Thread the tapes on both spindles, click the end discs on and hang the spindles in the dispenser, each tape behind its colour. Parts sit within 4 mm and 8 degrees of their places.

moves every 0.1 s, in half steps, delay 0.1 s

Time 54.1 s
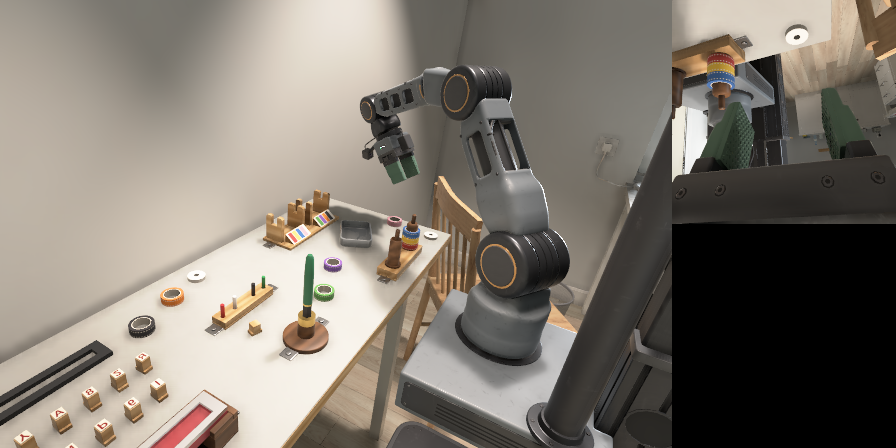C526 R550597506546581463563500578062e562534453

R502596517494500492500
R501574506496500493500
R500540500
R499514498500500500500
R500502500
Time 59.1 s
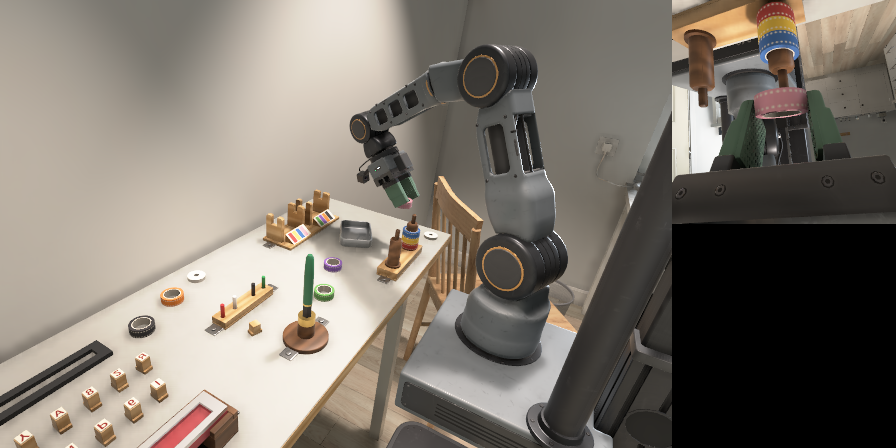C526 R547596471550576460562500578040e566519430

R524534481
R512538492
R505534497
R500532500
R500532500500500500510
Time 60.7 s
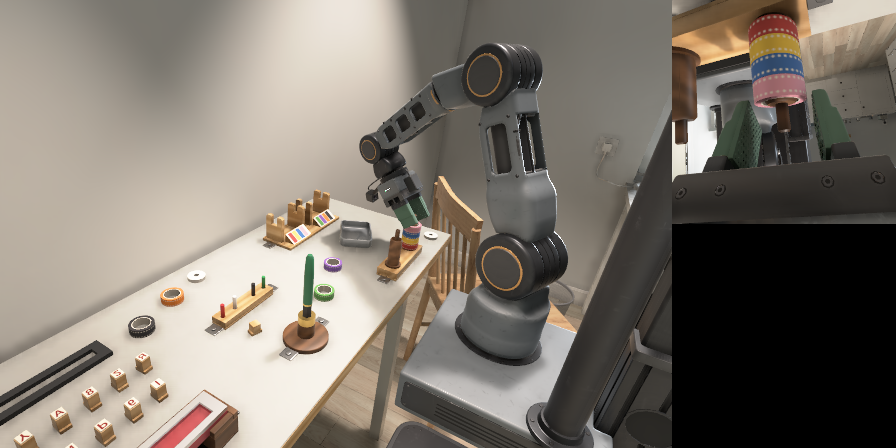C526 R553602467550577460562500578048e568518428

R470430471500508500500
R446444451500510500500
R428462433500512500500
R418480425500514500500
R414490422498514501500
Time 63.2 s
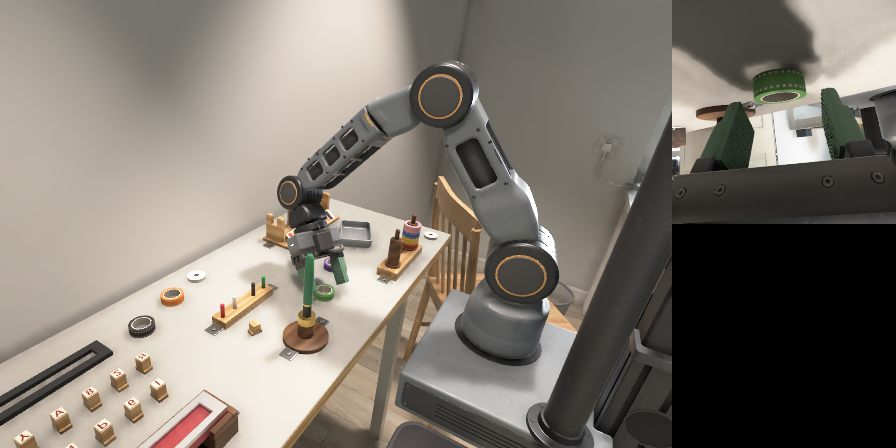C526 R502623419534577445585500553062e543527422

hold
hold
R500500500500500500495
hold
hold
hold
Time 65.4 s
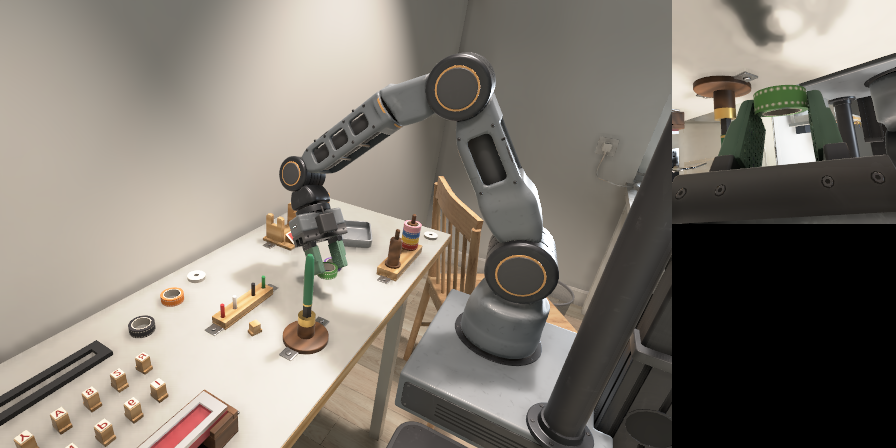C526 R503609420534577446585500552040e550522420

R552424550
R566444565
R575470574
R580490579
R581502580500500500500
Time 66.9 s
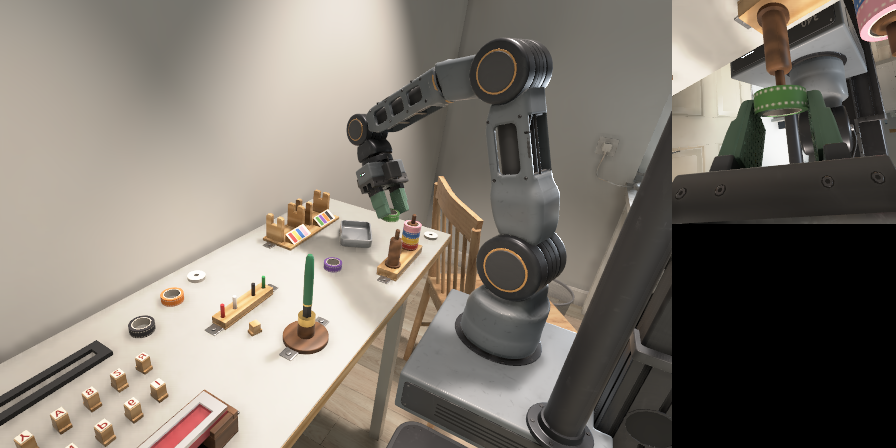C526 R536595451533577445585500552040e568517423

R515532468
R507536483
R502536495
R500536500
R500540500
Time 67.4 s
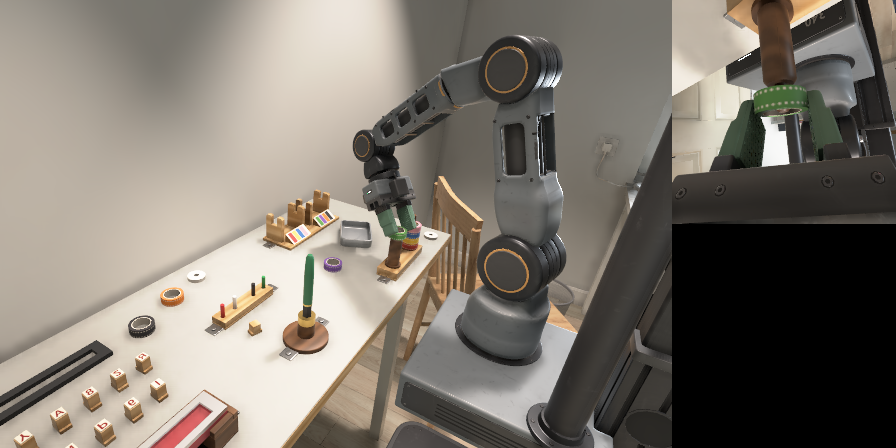C526 R539603444533577445585500552040e569516421

R500546500
R500552500
R500550500
R500544500500500500510
R500528500500500500508
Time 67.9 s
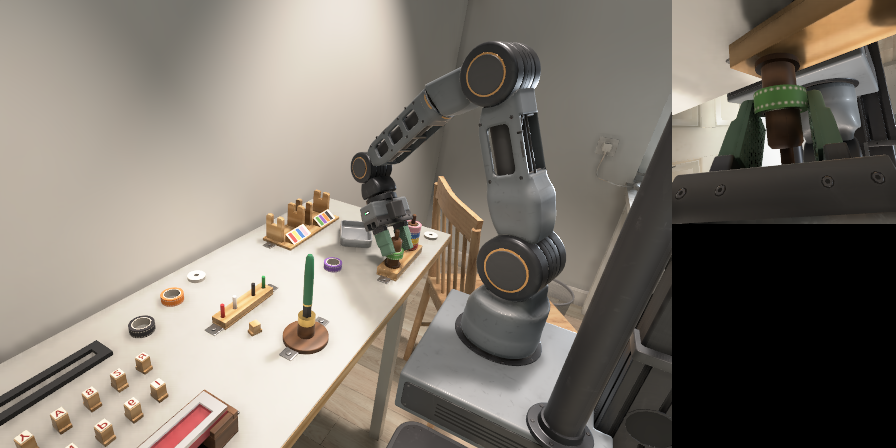C526 R540615444533577445585500552040e564519427

hold
hold
hold
hold
hold
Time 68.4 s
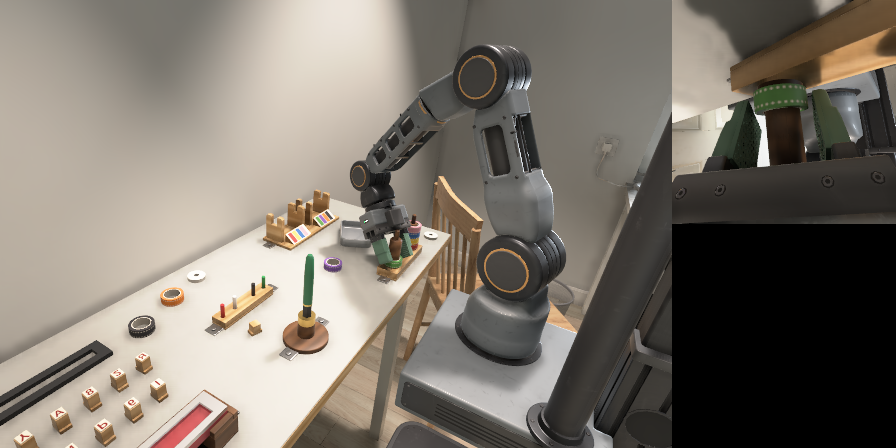C526 R540619444533577445585500552048e562520429

hold
R500474500500500500514
R500444500
R500418500
R496410502
R477422503
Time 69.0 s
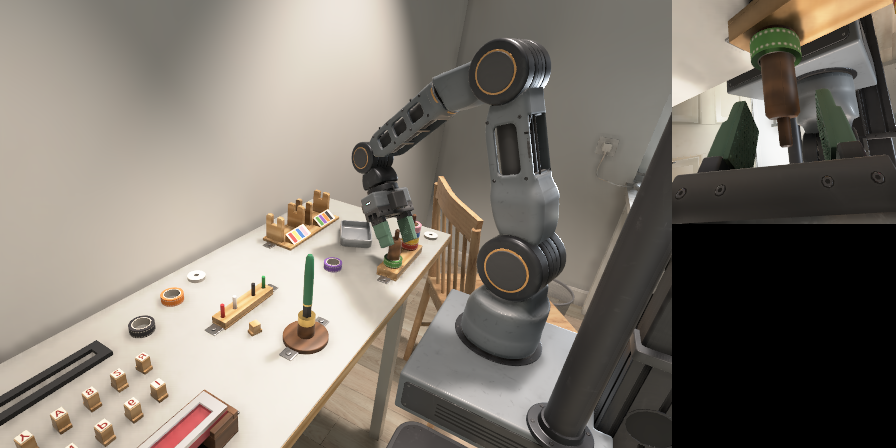C526 R539606444533577445585500552058e567517424

R452446502
R421472504
R403492506
R396512507
R403530506
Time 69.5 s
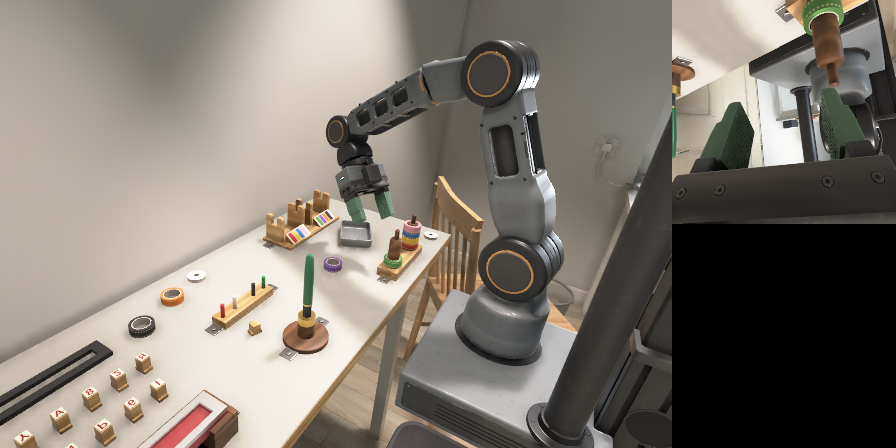C526 R522596445534577445585500552062e563518423

R424556505
R445580503
R470582502
R487566502
R496536500
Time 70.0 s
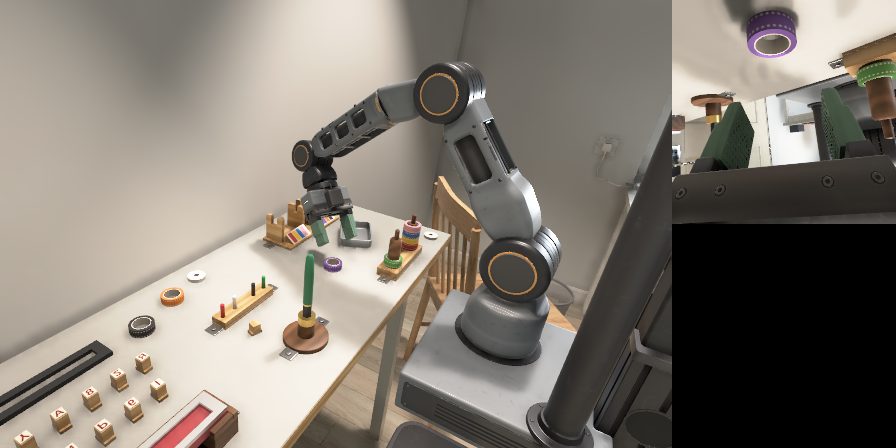C526 R506612446534576445585500552062e547527432

R498514501
R500502500
hold
R502504499
R501522497
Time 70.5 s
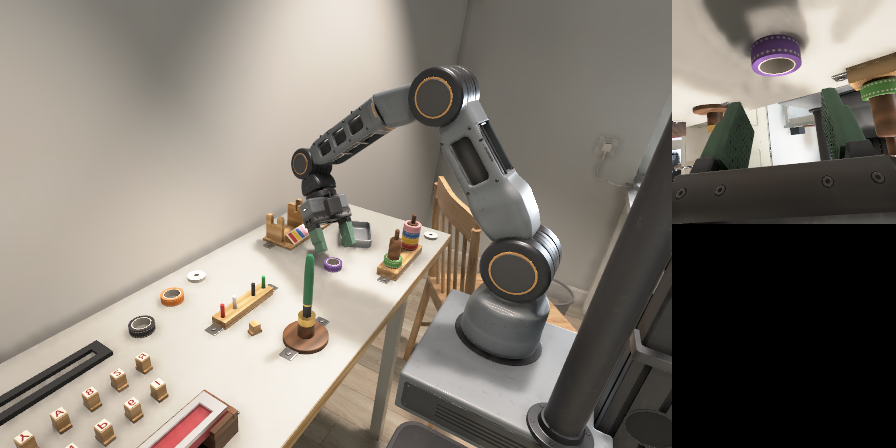C526 R506615446534577445585500552062e546529433

R503540496
R503546496
R502540499
R500526500
hold
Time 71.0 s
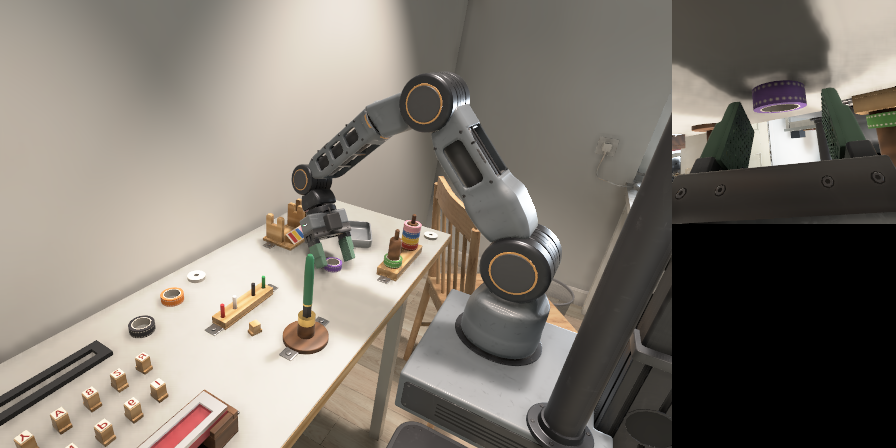C526 R507625446534576445585500552062e543532435

hold
R500500500500500500495
hold
hold
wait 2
R500500500500500500495
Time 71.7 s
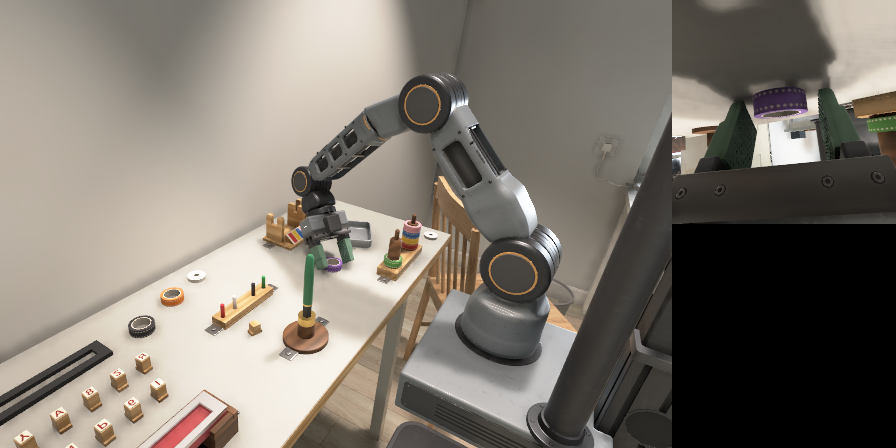C526 R507625446534577445585500552057e542533436

hold
R500500500500500500495
hold
R500500500500500500495
hold
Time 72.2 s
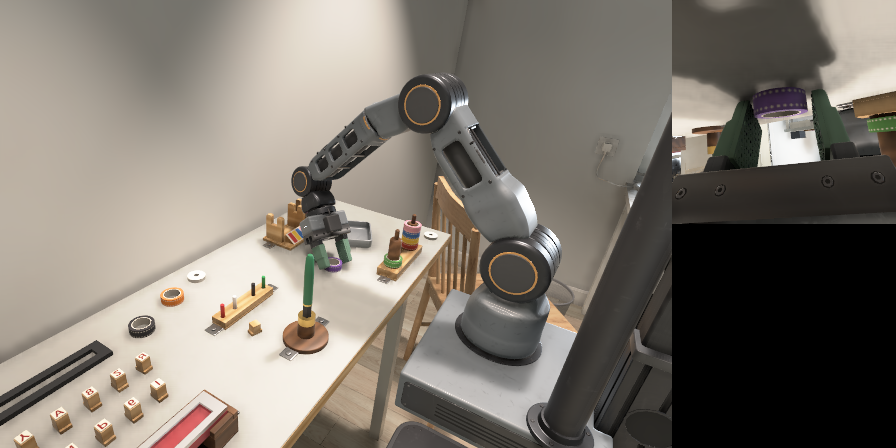C526 R507625446534577445585500552043e542533436

R500500500500500500495
hold
R500500500500500500495
hold
R500500500500500500495
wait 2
R500478500
R500454500
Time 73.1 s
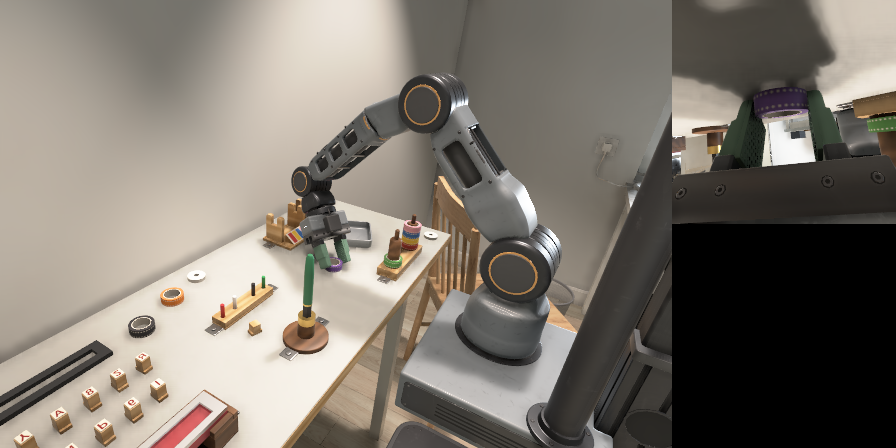C526 R507625446534576445585500552040e542533436

R503430501
R507418501
R518408504
R530410507
R553428512
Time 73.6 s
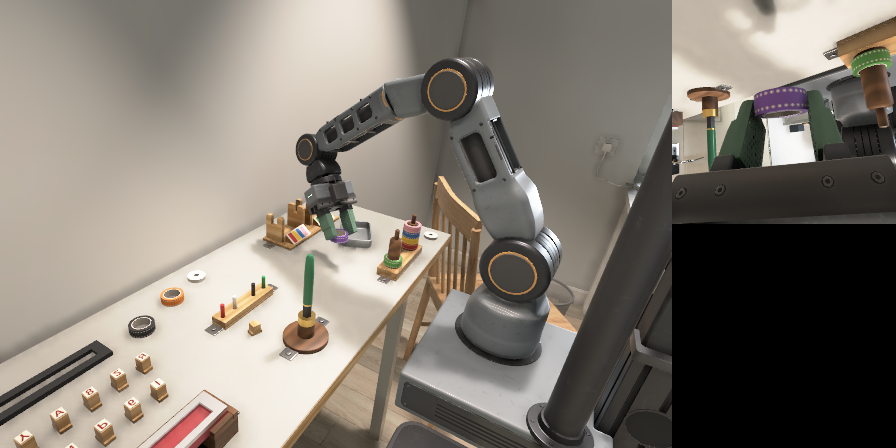C526 R509605446533577445585500552040e550526430

R572448515
R588472519
R590490519
R578500517
R560502512
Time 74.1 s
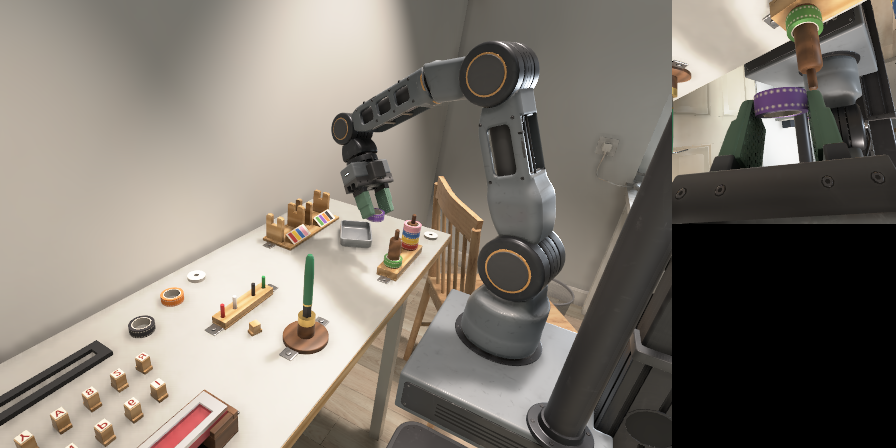C526 R529595451533577445586500552040e564518425

R532502506
hold
R501500502
hold
R503502496
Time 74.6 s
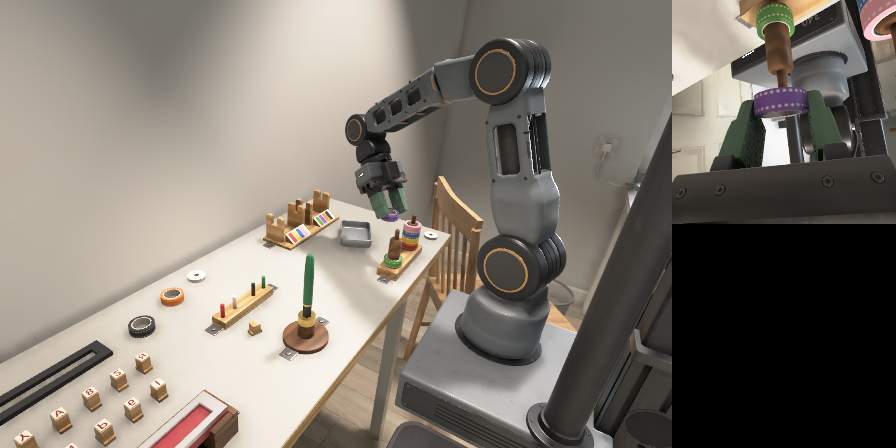C526 R535595452534577445585500552040e567517424

R510504479
R520508463
R520522463
R515538472
R507540487
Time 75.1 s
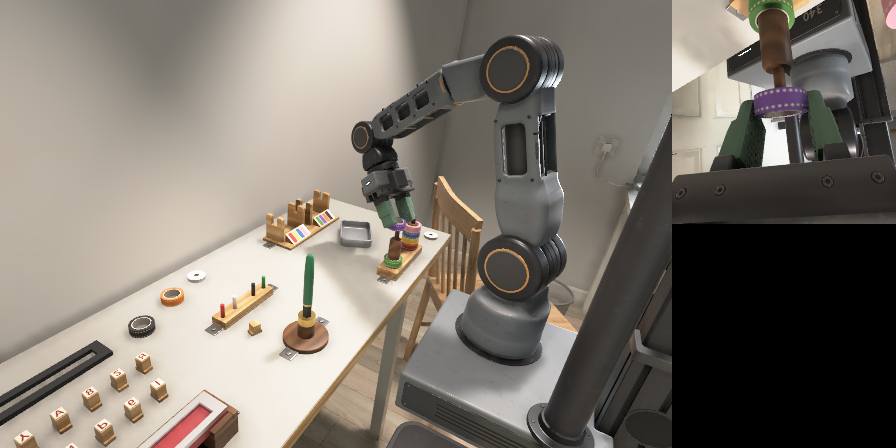C526 R539599446534577445585500552040e570516420

R503536496
R500538500
R500544500
R500550500
R498548501501500502510
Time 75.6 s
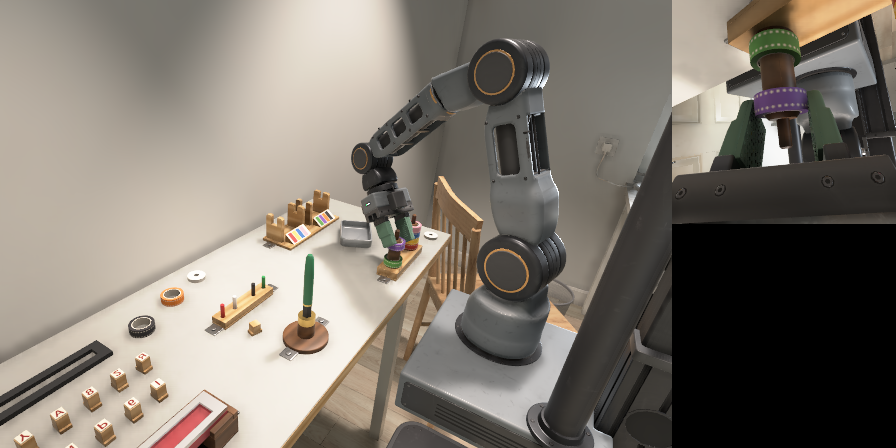C526 R540611444534576445585500552040e565518425

R500530500500500500508
R500508500500500500500
hold
hold
R500500500
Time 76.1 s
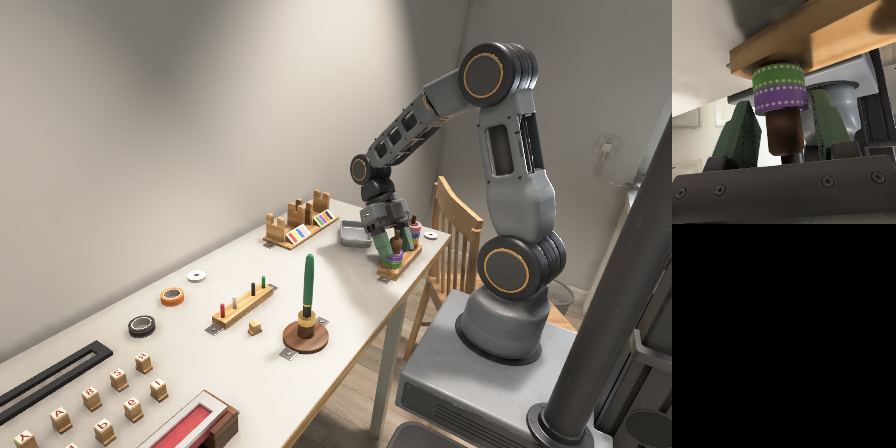C526 R539615444534576445585500552048e564519427

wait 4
R500470500500500500514
R500440500
R500418500
R495412498500504500500
R474410493500510500500
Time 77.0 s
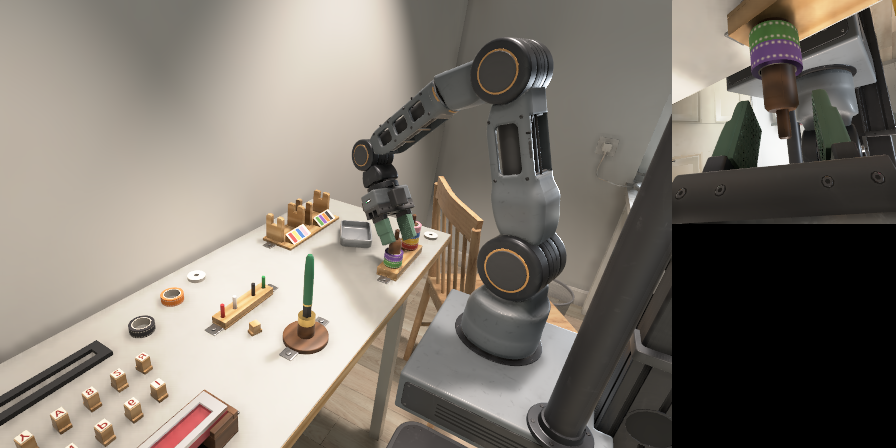C526 R539602445533577445585500552053e570515420

R451414482500516500500
R423432476499518498500
R404452470499520498500
R393470466498522501500
R390478464498522501500
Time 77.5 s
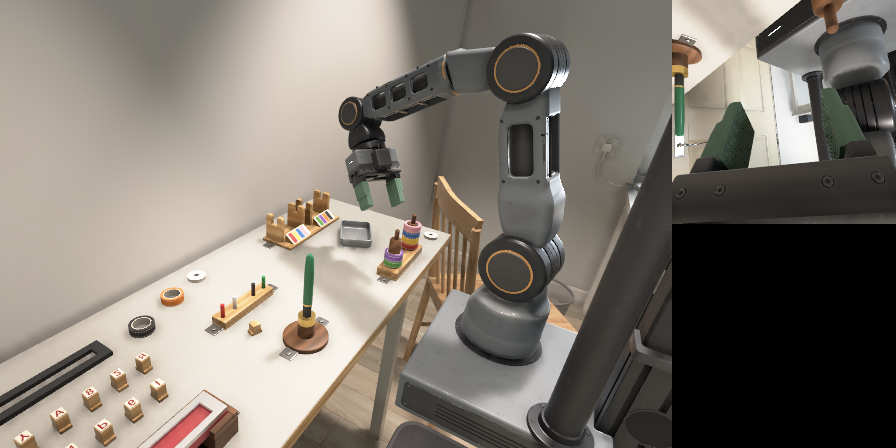C526 R525585440526577442592499540062e570515417

R390486464498520501500
R387492463498520501500
R388496464500522500500
R386498465500522500500
R385502464498522501500
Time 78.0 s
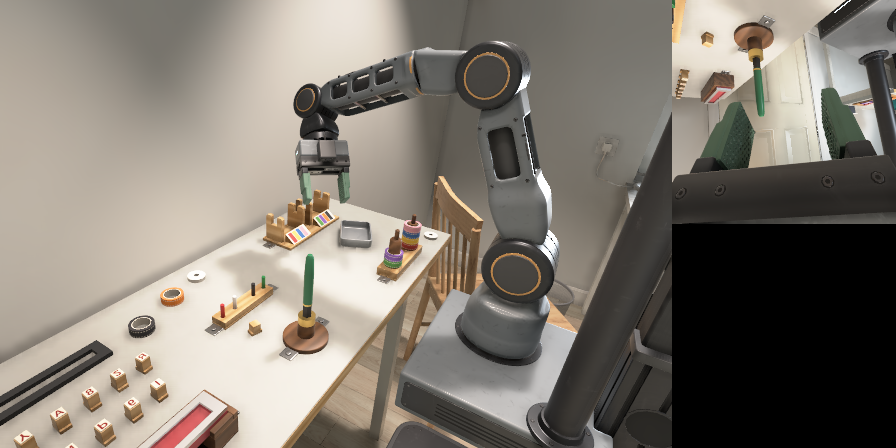C526 R493581429514577438598499521062e555520421

R387504463499522503500
R388506464499522503500
R386508465498522501500
R386516465500522500500
R388524464500522500500
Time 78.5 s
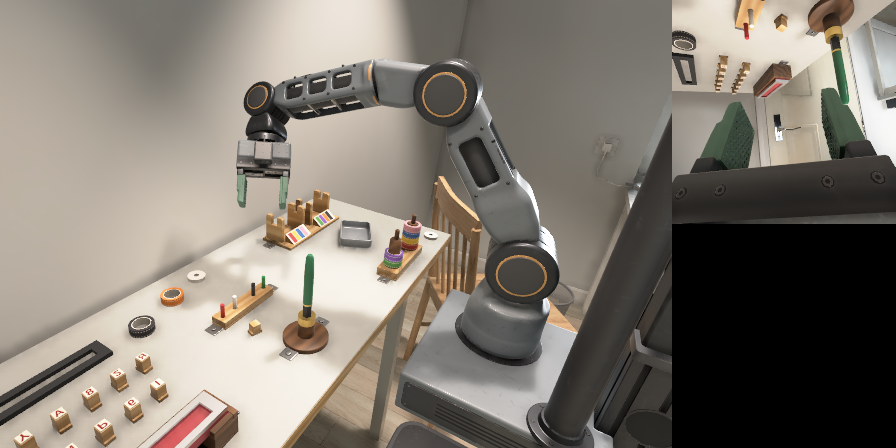C526 R467581420503577436600500504062e542527422

R393534466499522503500
R396546467499522503500
R404560470500522500500
R415574473500522500500
R432592480498522501500
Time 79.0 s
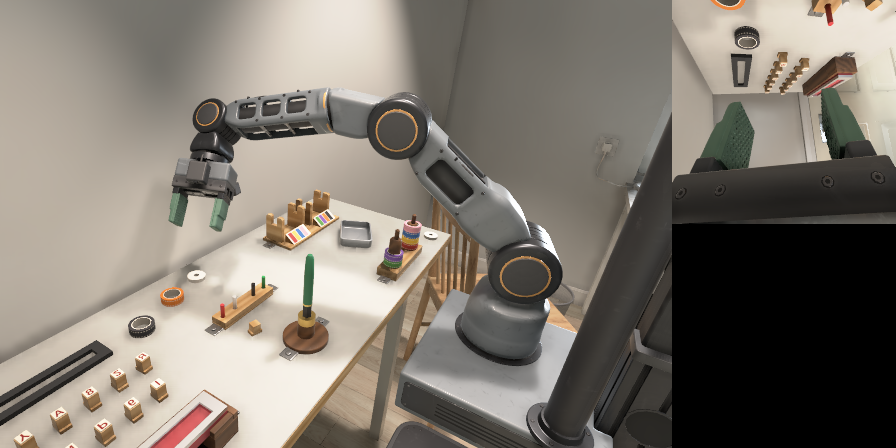C526 R440591411491577437599500485062e525542421

R450600485499520503500
R470592493501518502500
R485574496500514500500
R495544498500508500500
hold
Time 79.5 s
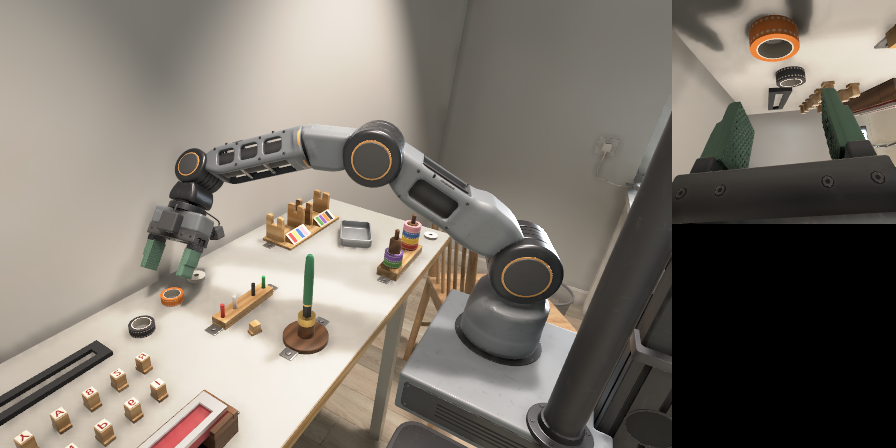C526 R428613408481576439595500470062e517553421

hold
hold
R503522501
R503540501
R502548499
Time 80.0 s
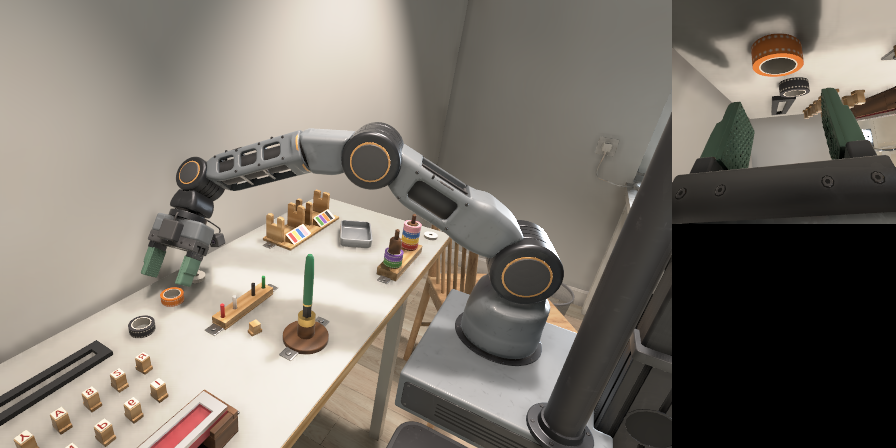C526 R428617408480577439595500468062e517554421

R500538500
R500524500
hold
hold
R502498499500500500495
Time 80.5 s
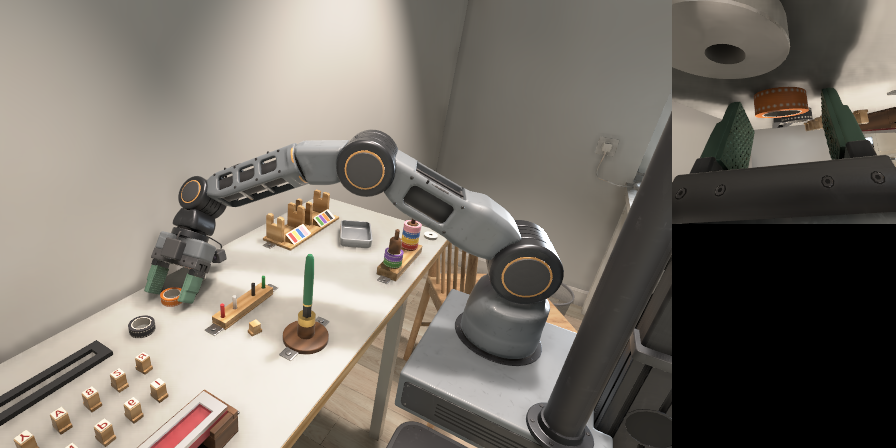C526 R428625408480577439595500468062e515557421

hold
hold
hold
R500500500500500500495
hold
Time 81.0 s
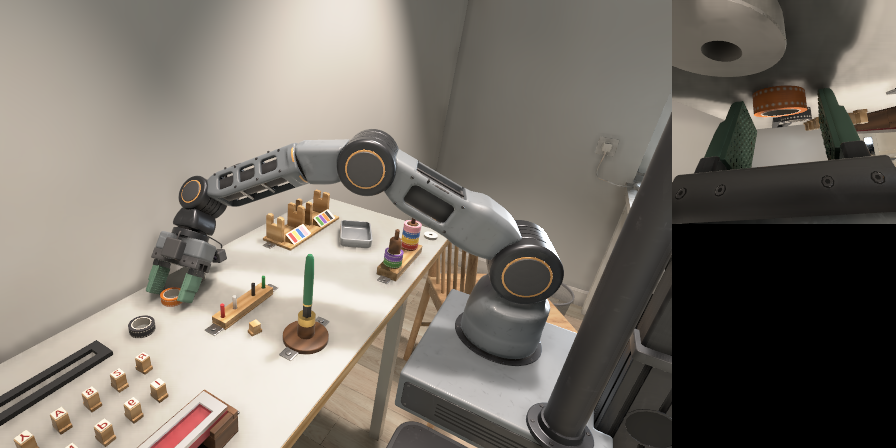C526 R428625407480577439595500468053e516557421

R500500500500500500495
hold
R500500500500500500495
hold
R500500500500500500495
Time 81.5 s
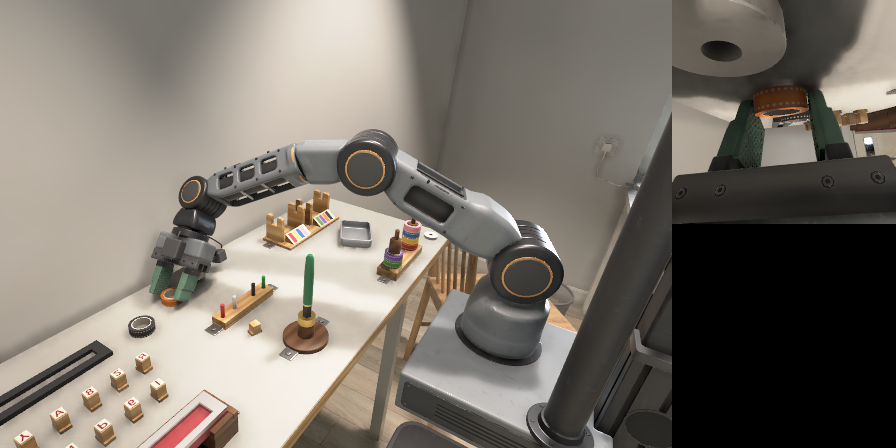C526 R428625407480577439595500468042e516557421

hold
hold
hold
R501476502500500500495
R501450502
R509424504500496500500
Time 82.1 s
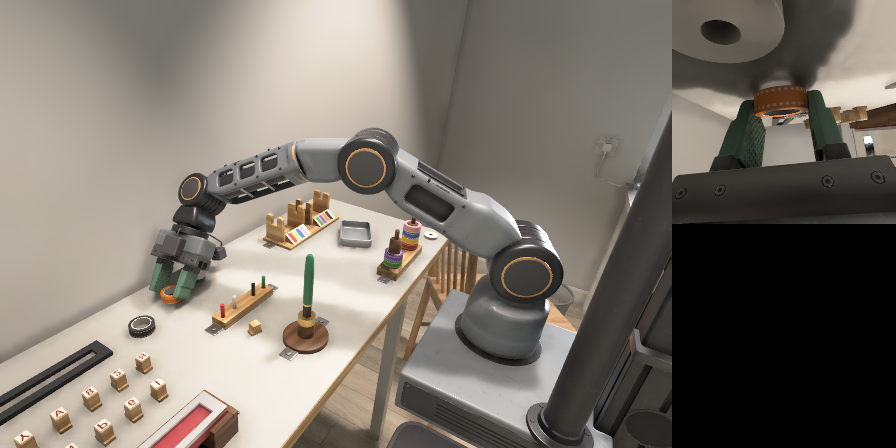C526 R428622408480577439595500468040e516556421

R522412509500494500500
R542410517500492500500
R564420524500492500500
R578438530500492500500
R587450535500490500500
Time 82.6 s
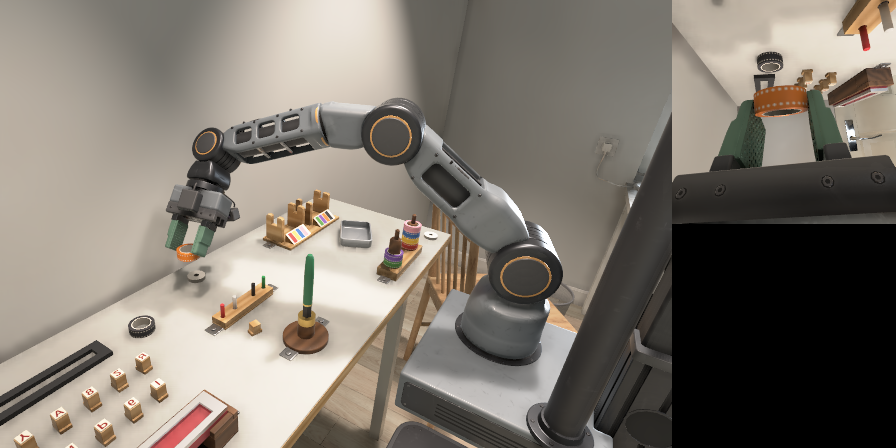C526 R441599413483577438597501474040e528539421

R595462537499490498500
R598474538499492498500
R600482539499492498500
R601488541502490499500
R601494541502490499500
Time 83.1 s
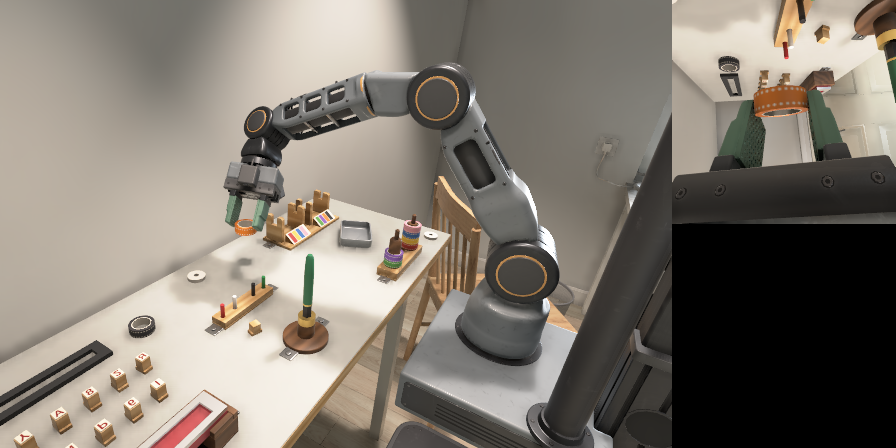C526 R464592422487576437598500481040e542528422

R603498540499490498500
R601500541499490498500
R601500541499492498500
R601502541502492499500
R601502541502490499500
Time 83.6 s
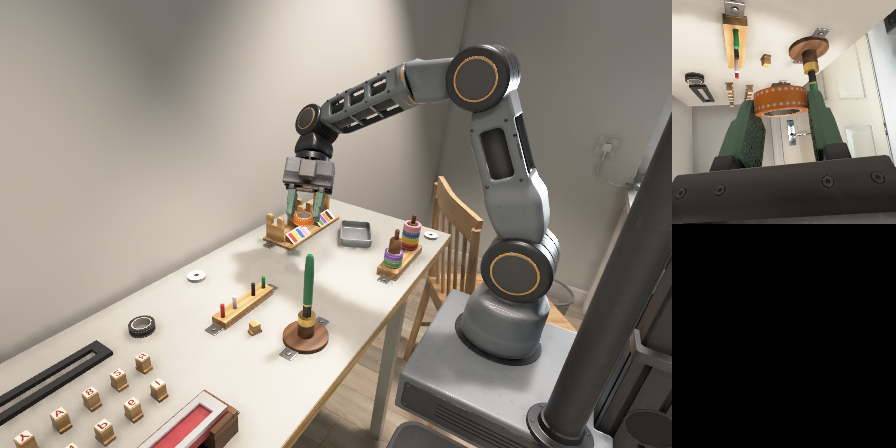C526 R491591433492576436599500488040e557520422

R601502541499490498500
R603502540499492498500
R603504540500492500500
R601506541502490499500
R601508541501490497500
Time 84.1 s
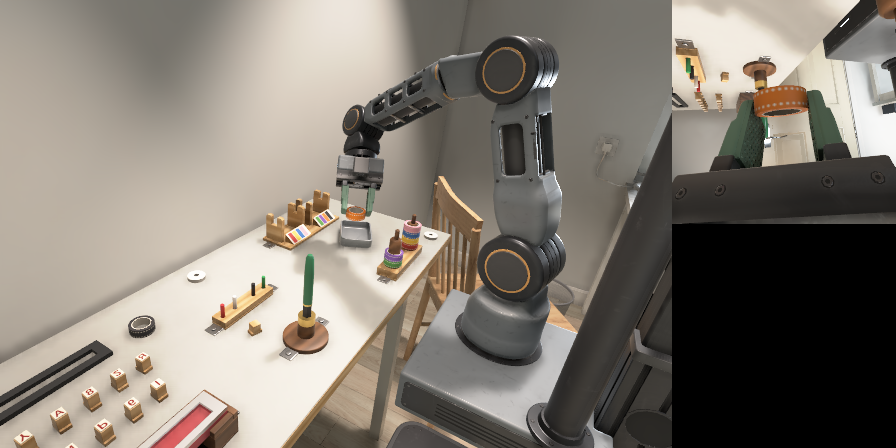C526 R517592444497576436600501496040e569516421

R598510540499490498500
R581514533
R560518526500494500500
R532514515
R512506505
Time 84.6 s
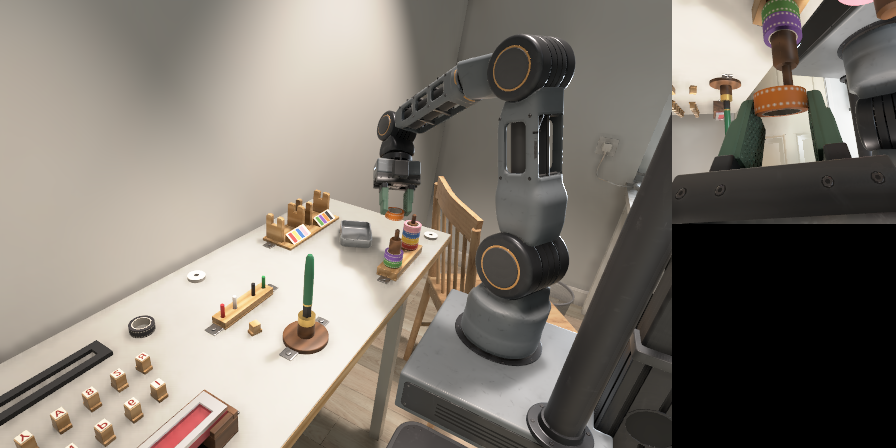C526 R538595453501576435600501502040e574515422

hold
hold
R499502480
R498506461
R497516454
R497528463
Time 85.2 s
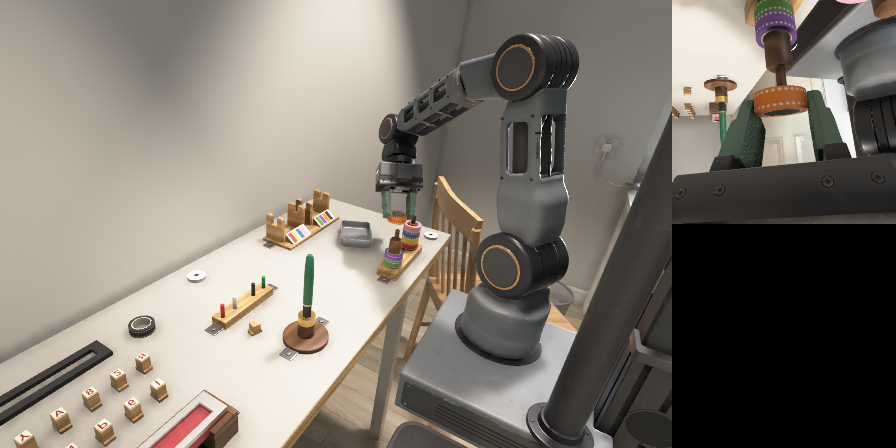C526 R538596449501577436600501503040e575515419

R497534481
R499534494
R500534500
R501532502
R501536502
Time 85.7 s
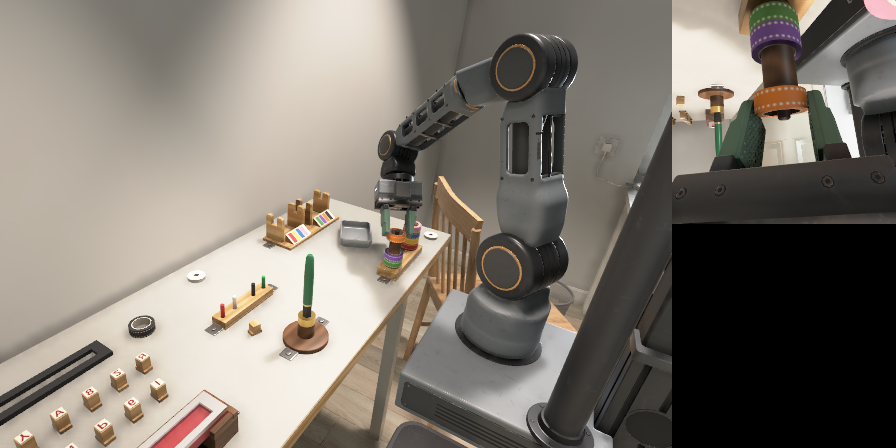C526 R538604444501576435600500503040e574515420

R500538500500500500510
R500524500502500499508
R500508500
R500500500500500500500
hold
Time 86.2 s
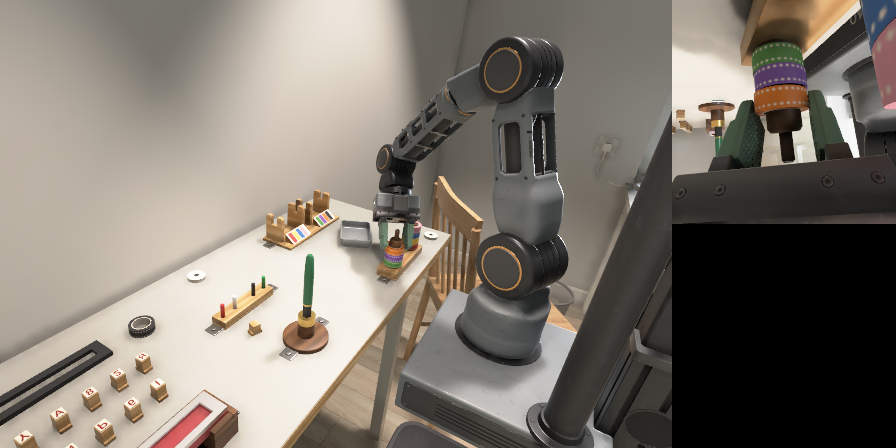C526 R538611444502577436600500503048e571516424

hold
hold
hold
R500472500500500500514
R500440500
R497420499
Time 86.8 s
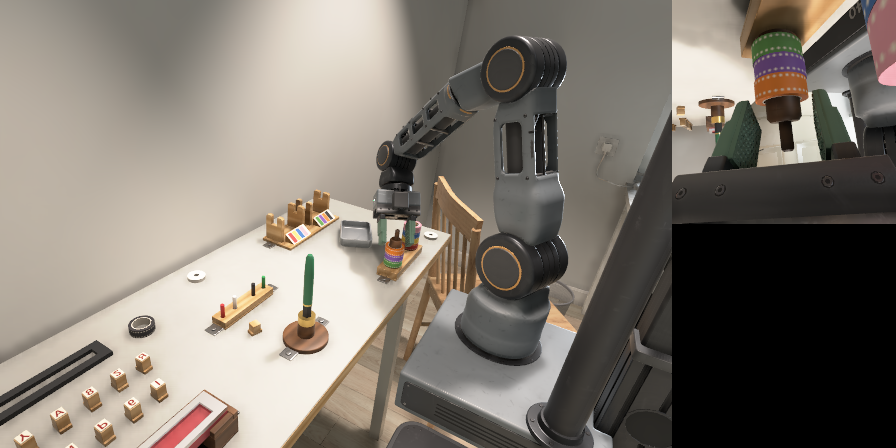C526 R538607444502577436600500503048e572516423

R491416496500502500500
R467418483500506500500
R439426468500508500500
R416450457499506498500
R402472453497506499500
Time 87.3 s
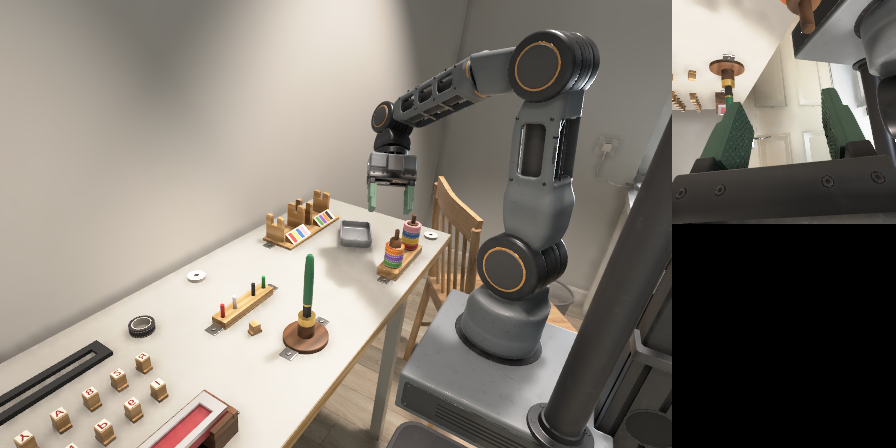C526 R529587439499577436600500499062e578513413

R397490451498508501500
R394496450498508501500
R396500449498508501500
R396502449498508501500
R396502449501510502500
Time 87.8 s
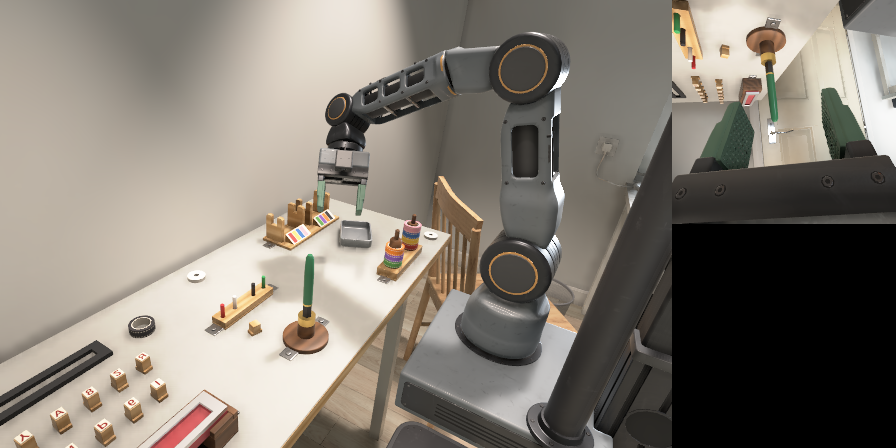C526 R503585426496577436600499493062e570514414

R394502450501510502500
R396502449498508501500
R396502449498508501500
R396502449501508502500
R396502449501508502500
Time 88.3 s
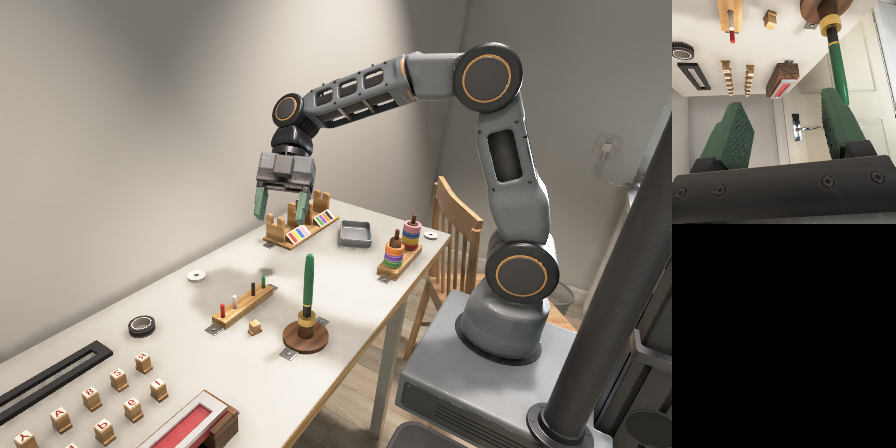C526 R476584412491577436599500486062e556519416

R396502449498508501500
R394502450498510501500
R396502449500508500500
R396504449501508502500
R397514451499508503500
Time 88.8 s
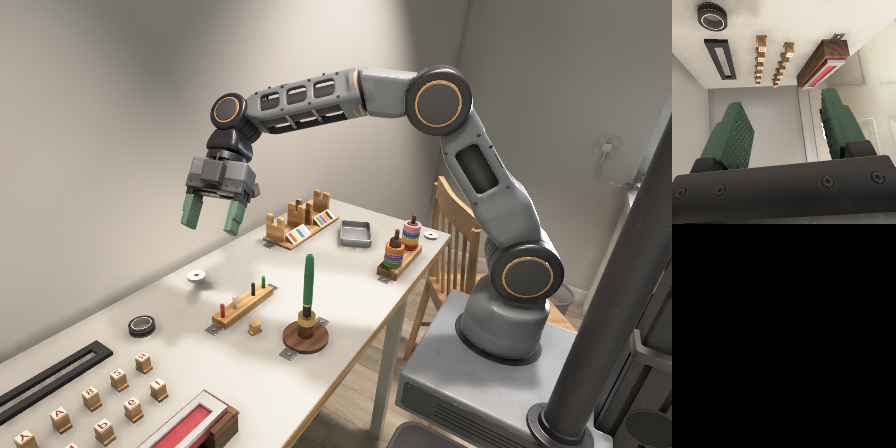C526 R449584399487577437598499480062e538528415

R402530453498508501500
R414554458500510500500
R428578464500510500500
R450596476499508503500
R466606486499508503500
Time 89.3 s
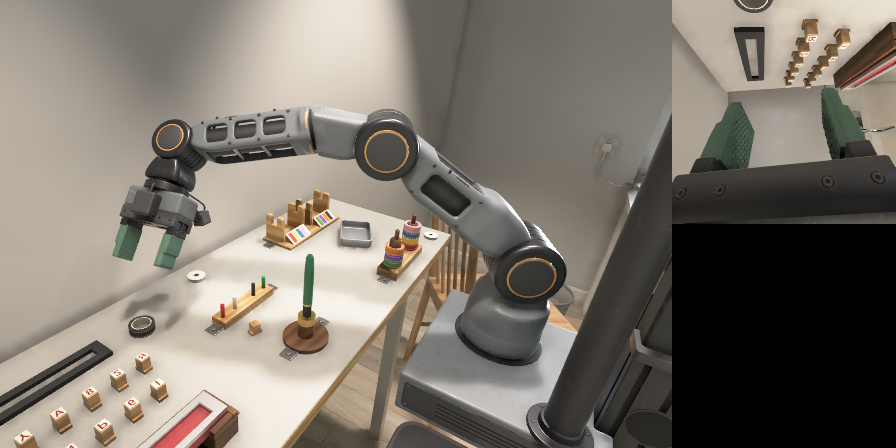C526 R427597387483577438596499472062e520546411

R481594494
R492574497500506500500
R498542501
hold
hold
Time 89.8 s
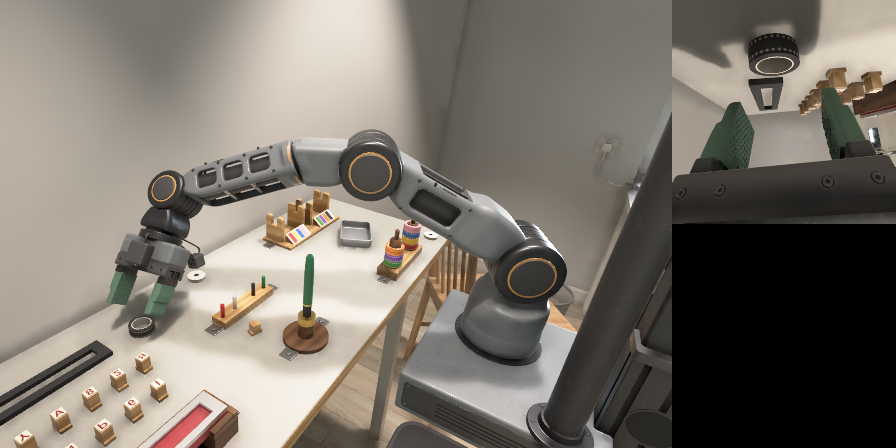C526 R423615386479576439595500468062e515555411

hold
R500520500
R499540498
R499548498
R500542500
R500524500
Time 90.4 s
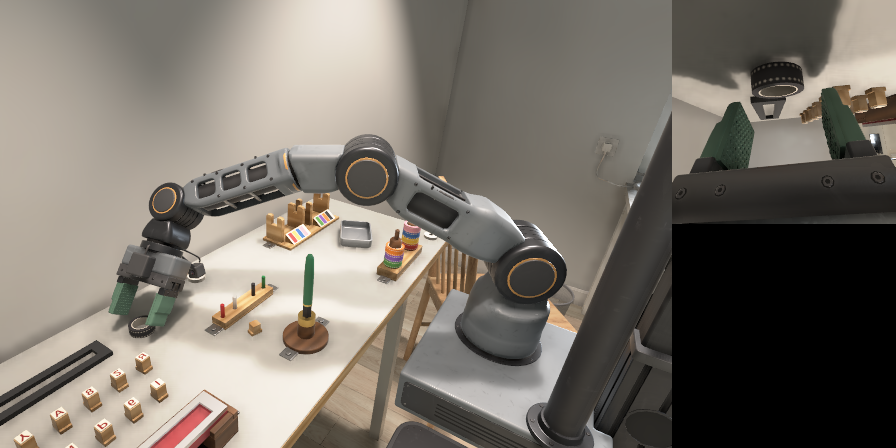C526 R423622386479577439595500468062e514557411

hold
hold
R500500500500500500495
hold
hold
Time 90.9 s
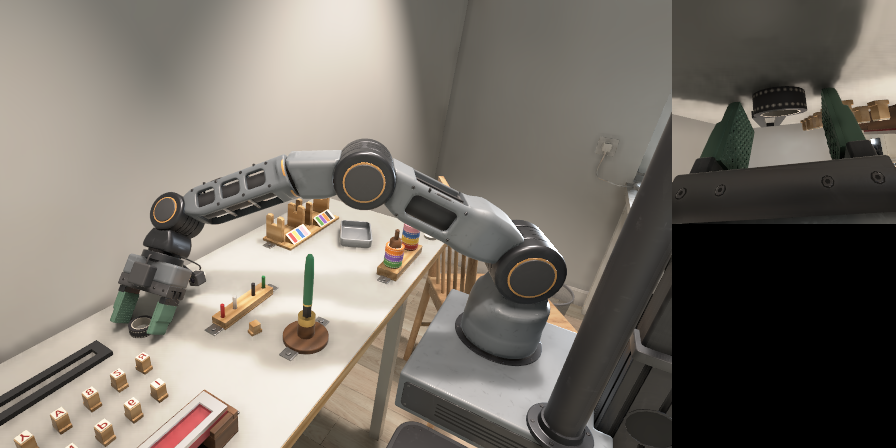C526 R423625386480577439595500468059e513559411

R500498500500500500495
hold
R500500500500500500495
R501500502
R501500502500500500495
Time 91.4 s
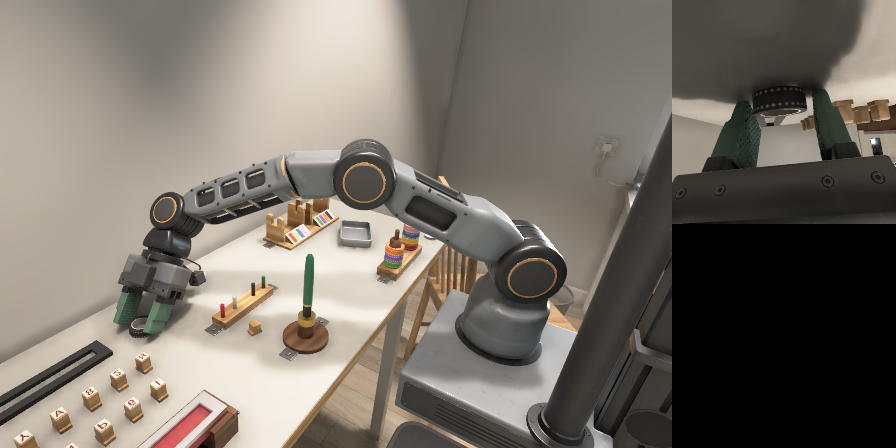C526 R423625386480577439595500468049e513559411

hold
R500500500500500500495
hold
R500500500500500500495
hold
